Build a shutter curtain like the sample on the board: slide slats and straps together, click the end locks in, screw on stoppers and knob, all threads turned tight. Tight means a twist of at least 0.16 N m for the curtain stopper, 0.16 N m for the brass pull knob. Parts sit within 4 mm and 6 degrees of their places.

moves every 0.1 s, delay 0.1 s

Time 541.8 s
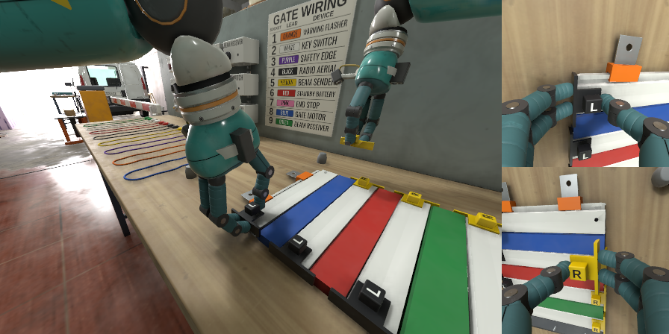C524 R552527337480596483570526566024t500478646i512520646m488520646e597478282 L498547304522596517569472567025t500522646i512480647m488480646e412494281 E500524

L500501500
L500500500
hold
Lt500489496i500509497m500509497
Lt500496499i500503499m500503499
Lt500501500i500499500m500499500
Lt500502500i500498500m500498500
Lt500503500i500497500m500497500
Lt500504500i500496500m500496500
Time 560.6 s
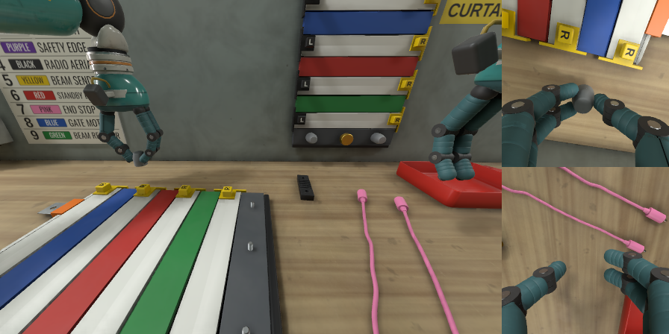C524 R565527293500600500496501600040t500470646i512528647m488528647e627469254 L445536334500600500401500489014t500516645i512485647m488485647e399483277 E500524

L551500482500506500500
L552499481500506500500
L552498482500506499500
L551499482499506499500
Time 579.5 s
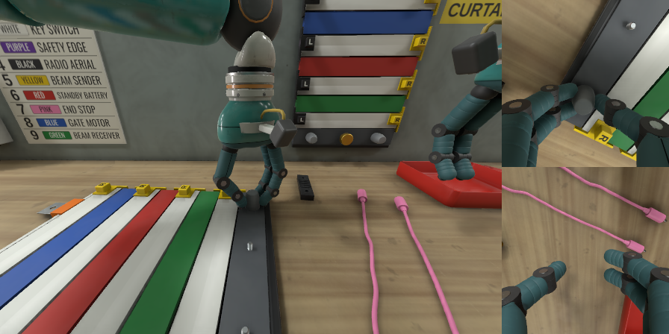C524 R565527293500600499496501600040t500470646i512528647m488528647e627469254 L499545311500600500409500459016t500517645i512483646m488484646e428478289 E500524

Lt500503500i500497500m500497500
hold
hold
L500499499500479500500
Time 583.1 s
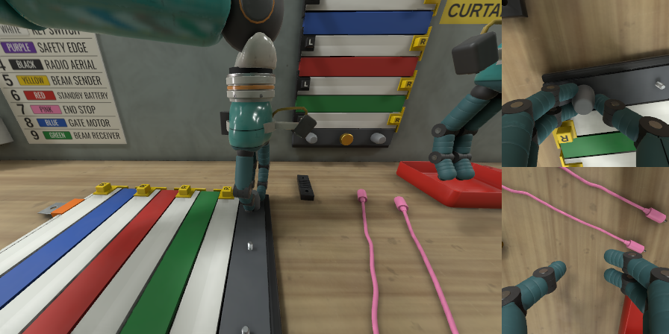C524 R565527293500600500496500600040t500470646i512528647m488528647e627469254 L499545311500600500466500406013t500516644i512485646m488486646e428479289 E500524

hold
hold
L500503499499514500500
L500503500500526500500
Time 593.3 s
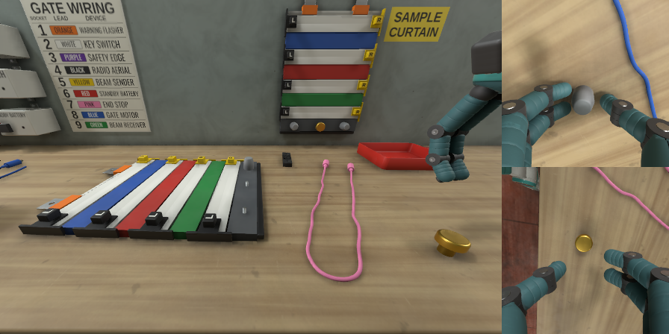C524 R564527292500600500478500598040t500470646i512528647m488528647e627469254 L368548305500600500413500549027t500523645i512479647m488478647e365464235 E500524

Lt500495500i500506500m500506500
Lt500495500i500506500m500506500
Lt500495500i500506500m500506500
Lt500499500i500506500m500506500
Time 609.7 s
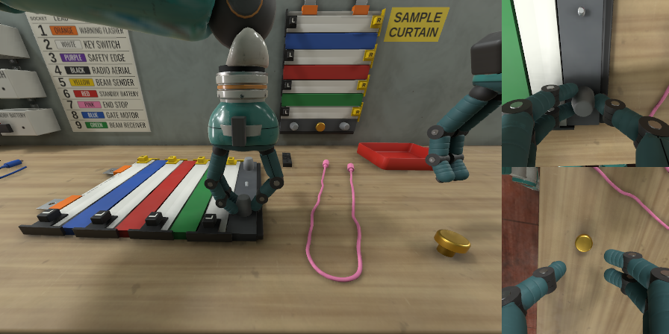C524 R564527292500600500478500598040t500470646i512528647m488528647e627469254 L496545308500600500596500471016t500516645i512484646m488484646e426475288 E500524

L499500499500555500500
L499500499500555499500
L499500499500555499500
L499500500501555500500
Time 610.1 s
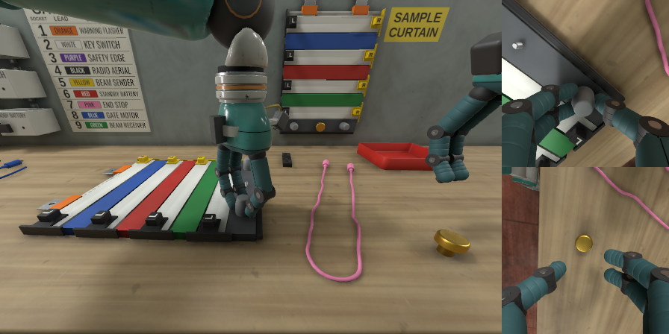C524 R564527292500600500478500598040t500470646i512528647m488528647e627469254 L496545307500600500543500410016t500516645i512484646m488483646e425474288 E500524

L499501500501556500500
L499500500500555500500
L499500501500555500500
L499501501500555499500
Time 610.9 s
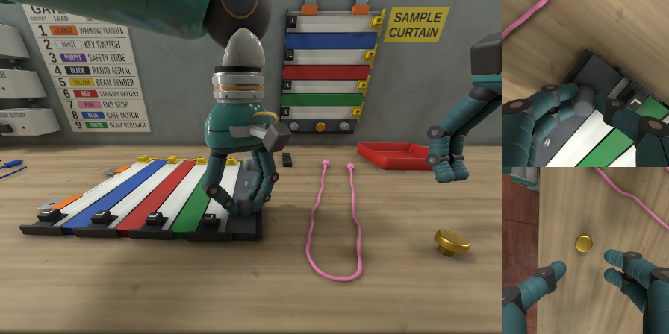C524 R564527292500600500478500598040t500470646i512528647m488528647e627469254 L495545308500600500409500460016t500517645i512484646m488484646e425473288 E500524

Lt500502500i500498500m500498500
L500501500500501500500t500502500i500497500m500497500
L500501500t500502500i500497500m500497500
Lt500502500
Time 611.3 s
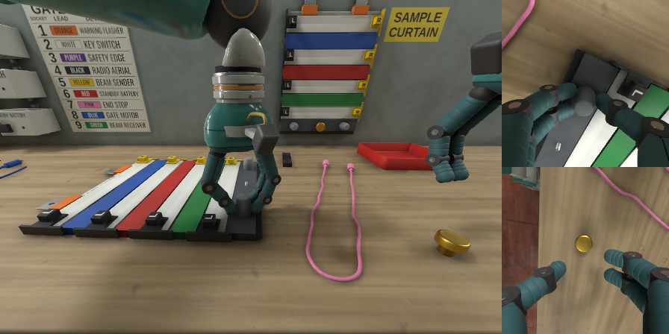C524 R564527292500600500478500598040t500470646i512528647m488528647e627469254 L495545308500600500406500465022t500520646i512481647m488480647e425473288 E500524

hold
L501500500500487500500i500499500
L500500499500465500500t500501500i500499500
L500500499500450500500i500499500
L500500499499446500500m500499500
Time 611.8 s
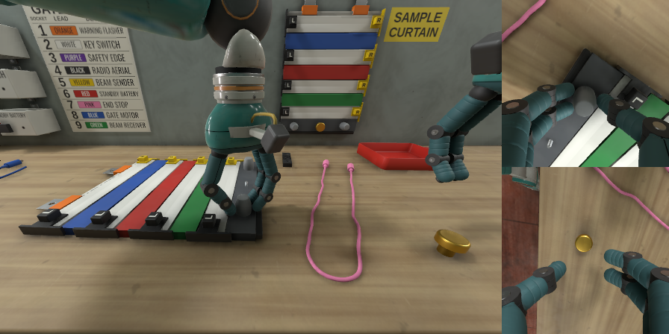C524 R564527292500600500478500598040t500470646i512528647m488528647e627469254 L495545308500600500431500427024t500521646i512480647m488480647e425474288 E500524

L501500499499445500500
L501500500499445500500
L501500500500445500500
L501500500500445501500
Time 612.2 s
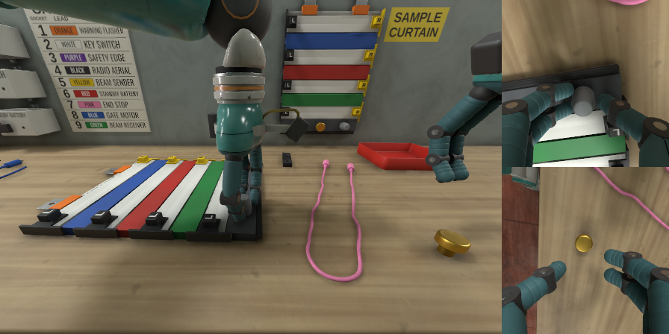C524 R564527292500600500478500598040t500470646i512528647m488528647e627469254 L496545308500600500507500400025t500521646i512480647m488479647e425474288 E500524

L501500500499445501500
L501500501499445500500e500498500
L500500501500445500500
L500499501500445500500
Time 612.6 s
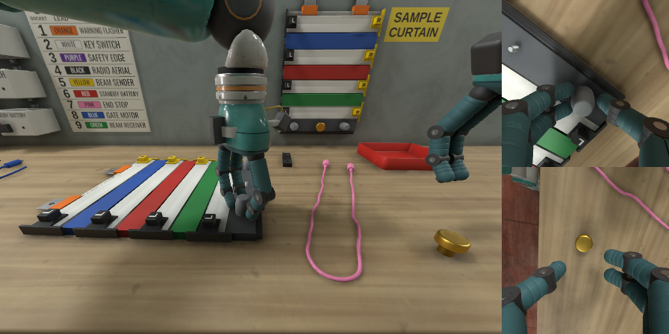C524 R564527292500600500478500598040t500470646i512528647m488528647e627469254 L496545308500600500579500438025t500522646i512480647m488479647e425474288 E500524

L500500501500444500500
L500500501500444501500
L500500501499445501500
L500500501499446500500
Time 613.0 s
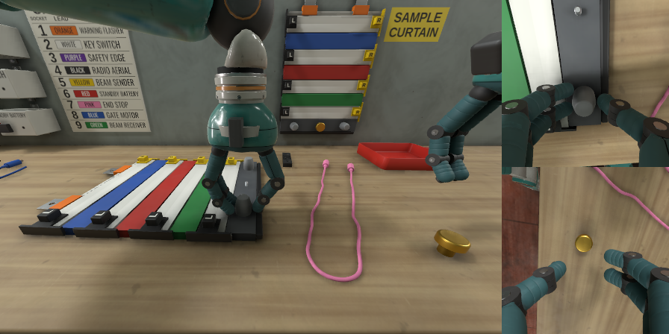C524 R564527292500600500478500598040t500470646i512528647m488528647e627469254 L496545308500600500600500507025t500522646i512480647m488479647e426475288 E500524

L500500501500445500500
L499500501500445500500
L499500500500445500500
L499500500499445500500
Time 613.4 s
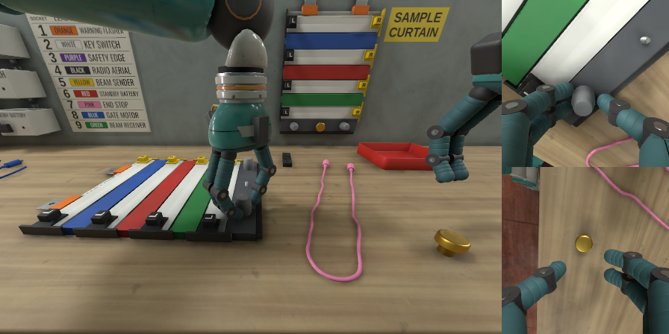C524 R564527292500600500478500598040t500470646i512528647m488528647e627469254 L496545308500600500562500579025t500522646i512480647m488479647e425476288 E500524

L499500500499445500500
L499500501500445501500
L499500500500445501500
L500500499499445500500
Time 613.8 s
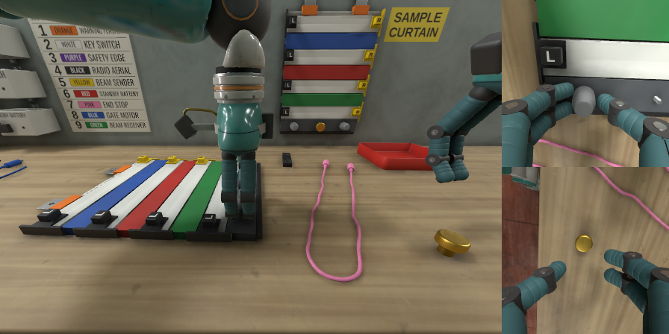C524 R564527292500600500478500598040t500470646i512528647m488528647e627469254 L495545309500600500483500599025t500522646i512480647m488479647e425477288 E500524

L500500500499445500500t500495500i500505500m500505500e499499500
L499500500500445500500
L499500499500445500500t500495500i500505500m500505500
L500500499499445500500t500499500i500500499m500505500
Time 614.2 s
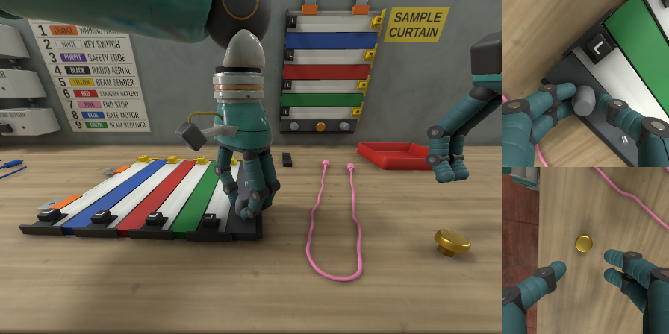C524 R564527292500600500478500598040t500470646i512528647m488528647e627469254 L495545308500600500416500554019t500518646i512483647m488482647e424477288 E500524

L500500500499457500500t500496498i500503499m500503499
L500500500500479500500t500492497i500506498m500506498
L500500500500508500500
L500500500500535500500t500492497
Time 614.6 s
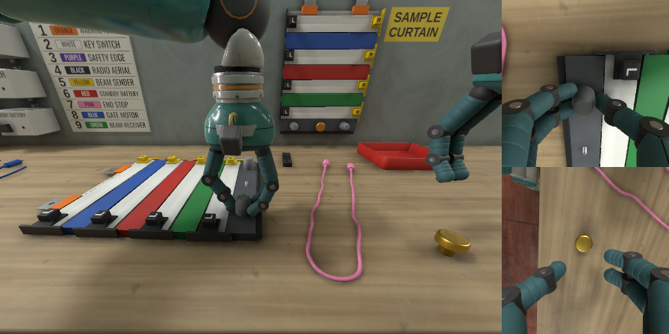C524 R564527292500600500478500598040t500470646i512528647m488528647e627469254 L495545308500600500400500510017t500517645i512484646m488483647e424478288 E500524

L500500501500550500500i500506498m500506498
L501500501501554500500
L501500500501555500500
L501500500500555500500
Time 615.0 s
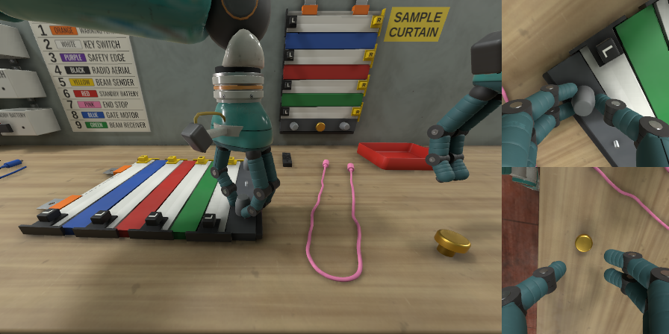C524 R564527292500600500478500598040t500470646i512528647m488528647e627469254 L495545308500600500433500574017t500517645i512484646m488484647e424477288 E500524

L501500500500555500500
L501500500501555499500
L501500500501555499500
L501500500500554500500e502495501
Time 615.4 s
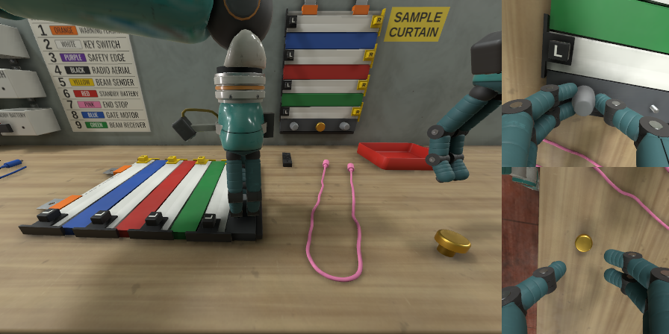C524 R564527292500600500478500598040t500470646i512528647m488528647e627469254 L496545308501600500520500598017t500517645i512484646m488484647e425477288 E500524

L501500500500555500500
L501500499501555500500
L500500499501555500500
L500500499500555500500
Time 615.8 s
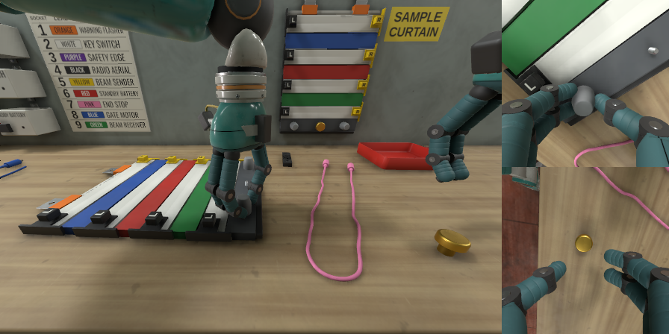C524 R564527292500600500478500598040t500470646i512528647m488528647e627469254 L496545308500600500586500551017t500517645i512484646m488484647e425475288 E500524

L500500499500555499500
L500500499501555499500
L500500499501555500500
L500500499500555500500
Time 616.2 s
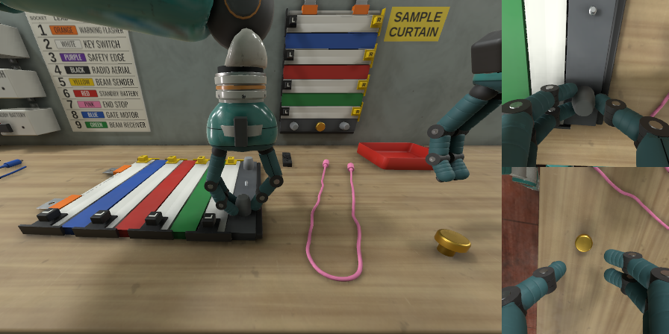C524 R564527292500600500478500598040t500470646i512528647m488528647e627469254 L496545308500600500598500481017t500517645i512484646m488484647e425475288 E500524

L500500499500555500500
L499500499500555499500e499496500
L499500500500555499500
L499501500501555500500
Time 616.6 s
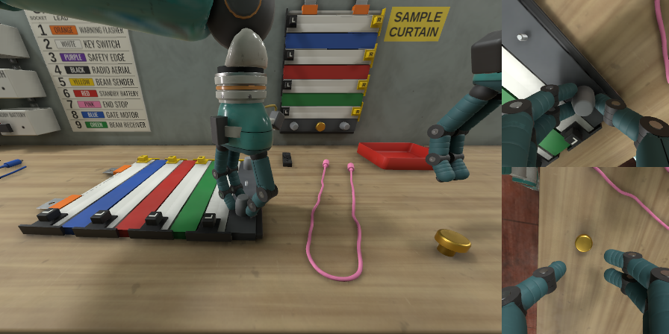C524 R564527292500600500478500598040t500470646i512528647m488528647e627469254 L496545308500600500552500415016t500517645i512484646m488484647e425474288 E500524

L499501500501555500500
L499500500500555500500
L499500500500554500500
L499500500500555500500
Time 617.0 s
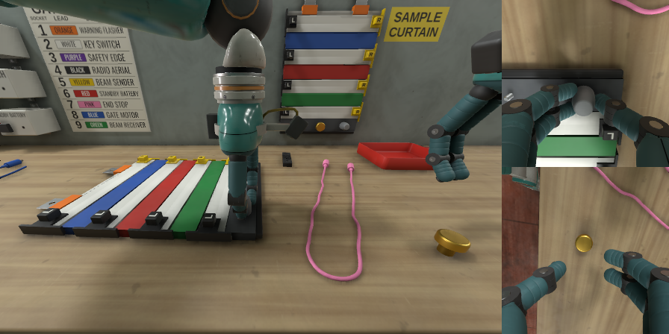C524 R564527292500600500478500598040t500470646i512528647m488528647e627469254 L495545308500600500472500404016t500517645i512484646m488484647e425474288 E500524

L500501500500555500500
L500501500500555500500
L500500500500543500500t500496499i500503499m500503499
L500500500500521500500t500499500i500500501m500501500
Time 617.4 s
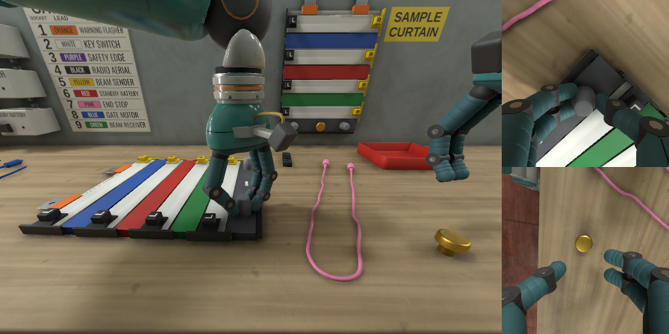C524 R564527292500600500478500598040t500470646i512528647m488528647e627469254 L495545308500600500409500459017t500517645i512484646m488484647e425474288 E500524

Lt500502500i500498500m500498500
Lt500503500i500497500m500497500
Lt500503500m500497500
Li500498500
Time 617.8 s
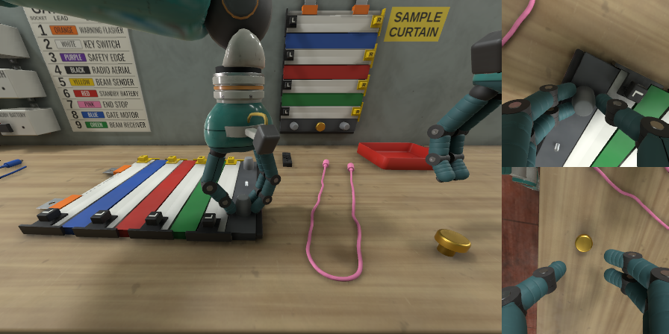C524 R564527292500600500478500598040t500470646i512528647m488528647e627469254 L495545308500600500407500463023t500521646i512481647m488481647e425474288 E500524

Lm500498500
L500500500500489500500i500499500
L500500500500469500500e499497500
L500500500500456500500
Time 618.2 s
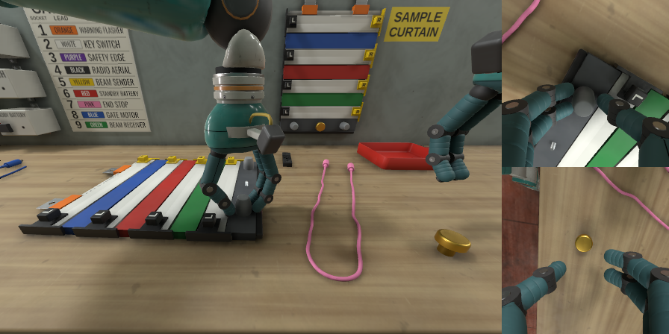C524 R564527292500600500478500598040t500470646i512528647m488528647e627469254 L495545308500600500422500437025t500521646i512480647m488479647e425473288 E500524

L500500500500452500500t500501500
L501500499500451500500
L501500499500450500500
L501500500499451500500
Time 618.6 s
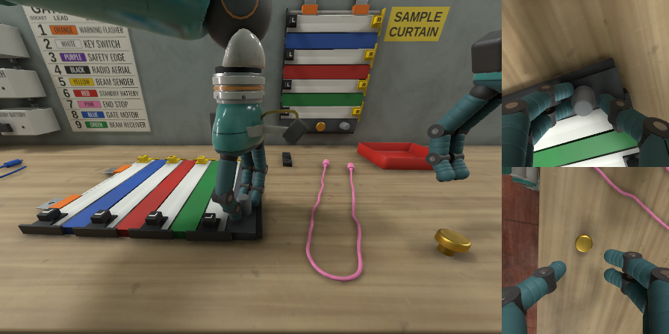C524 R564527292500600500478500598040t500470646i512528647m488528647e627469254 L495545307500600500477500403026t500522646i512480647m488479647e425473288 E500524

L501500500499451500500
L500500500500451500500
L500500500500451500500
L501500501500451500500t500494500i500505500m500506500
